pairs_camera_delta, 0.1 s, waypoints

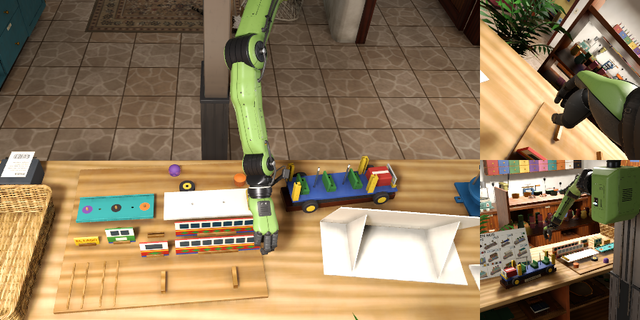R 66 228 1231, -10 79 60, 21 61 -76, 21, tips 15 29 124, 24 65 125, 6 65 126, -10 40 66. Base. Camera 1172, 4 -70 -72

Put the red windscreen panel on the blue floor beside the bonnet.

position x=-59 y=-23 z=-9 rotation rx=+12.8 ry=-1.1 rz=-5.3 thumb thumb_x=+0 thumb_y=+0 thumb_z=+0 index index_x=+0 index_y=+0 index_z=+0 middle middle_x=+0 middle_y=+0 middle_z=-1 ring ring_x=+0 ring_y=-1 ring_z=+0 | base forward=+0 left=+0 turn_left=+0.0
